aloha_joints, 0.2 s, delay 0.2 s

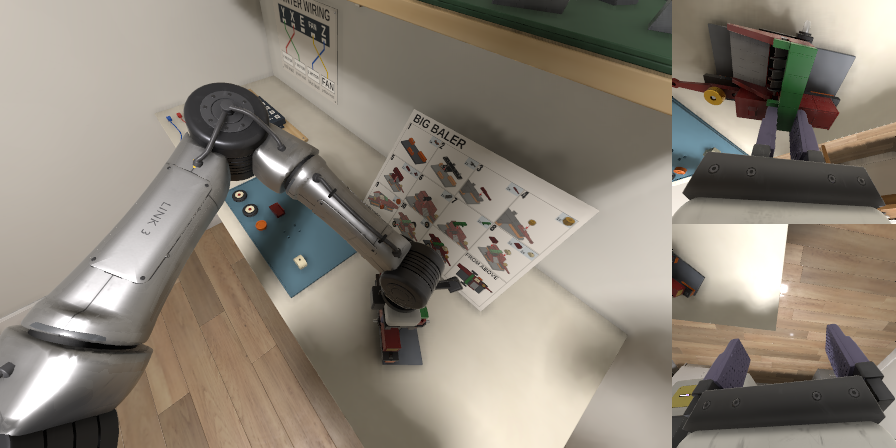R joints 143 72 -114 134 119 -99 61, 317 -317 318, 0 0 -100, 0 -100 0, 94. L joints 103 20 -115 115 94 -66 36, 412 35 88, -1 1 -100, -84 -55 1, 19. Torso joints 423. Base. Head 34 54. Camera 221 41 603, 49 33 -81, 55 -83 0
[1.803, 0.342, -2.013, 2.016, 1.633, -1.158, 0.621, 0.20, 2.492, 1.259, -1.993, 2.335, 2.082, -1.722, 1.057, 1.00, 0.423, 0.000, 0.000, 0.000, 0.587, 0.941]

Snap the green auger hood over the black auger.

[1.775, 0.335, -2.029, 2.008, 1.600, -1.143, 0.632, 0.00, 2.493, 1.260, -1.993, 2.335, 2.082, -1.724, 1.056, 1.00, 0.423, 0.000, 0.000, 0.000, 0.586, 0.941]
